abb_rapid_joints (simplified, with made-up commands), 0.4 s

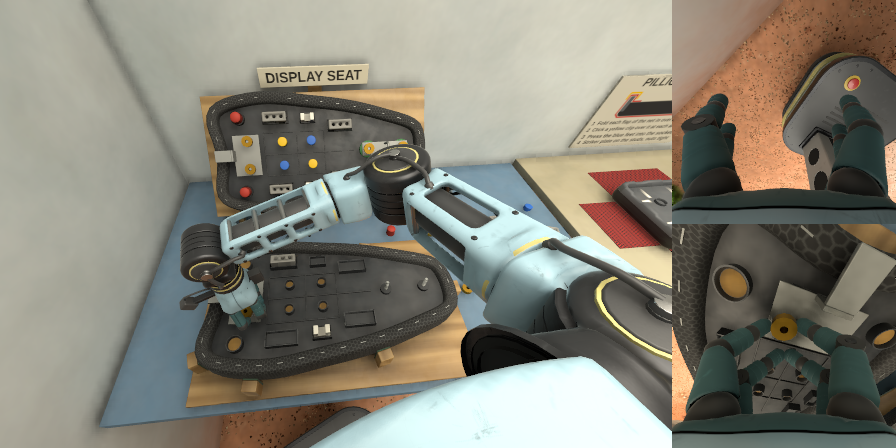R joints 78 11 -101 89 -102 82 -96, 413 7 891, -1 -9 -100, 100 -5 0, 23, tips 18 -20 131, 19 19 131, -19 7 128, -19 -7 128. L joints -21 28 -41 51 -163 18 -30, 64 319 485, 0 0 -100, 48 -88 0, 112, tips 19 66 131, 19 -66 131, -19 -66 131, -19 66 131. Torso joints 756. Base. Head -29 50. Camera 120 -35 1452, 56 -31 -77, -48 -88 0
T_ROB_R: MoveAbsJ [78.3,11.2,-100.5,89.4,-102.0,82.2,-96.3], v10, fine, tool0;
T_ROB_R: g_MoveTo 23.2;
T_ROB_R: Set_thumb [18.4,-19.9,130.9];
T_ROB_R: Set_index [18.6,19.5,130.9];
T_ROB_R: Set_middle [-18.6,7.4,127.7];
T_ROB_R: Set_ring [-18.6,-6.7,127.8];
T_ROB_L: MoveAbsJ [-21.0,27.8,-41.3,51.4,-162.8,18.1,-29.8], v10, fine, tool0;
T_ROB_L: g_MoveTo 111.7;
T_ROB_L: Set_thumb [18.6,66.1,131.0];
T_ROB_L: Set_index [18.6,-66.1,131.1];
T_ROB_L: Set_middle [-18.6,-66.1,131.1];
T_ROB_L: Set_ring [-18.6,66.1,131.0];
Set_torso [755.8];
Set_base [0.0,0.0,0.0];
Set_head [-28.7,50.0];

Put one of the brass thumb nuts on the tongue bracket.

T_ROB_R: MoveAbsJ [74.3,12.0,-96.2,89.5,-101.8,83.9,-40.0], v50, fine, tool0;
T_ROB_R: g_MoveTo 8.7;
T_ROB_R: Set_thumb [18.5,-18.0,130.6];
T_ROB_R: Set_index [18.6,16.5,130.3];
T_ROB_R: Set_middle [-18.6,5.4,127.1];
T_ROB_R: Set_ring [-18.6,-4.6,127.2];
Set_base [0.0,-0.1,0.0];
